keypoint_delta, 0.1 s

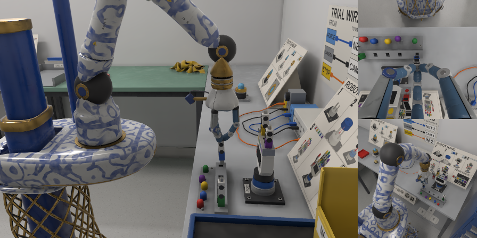R 111 390 839, 1 100 0, 61 -1 79, 6, tips 0 -12 147, 11 7 147, -7 4 146. Base. Camera 1311, -1 37 93, 100 4 0

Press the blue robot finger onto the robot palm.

R503484495502499504495500495t500509496i488491492m508495495 B500500500
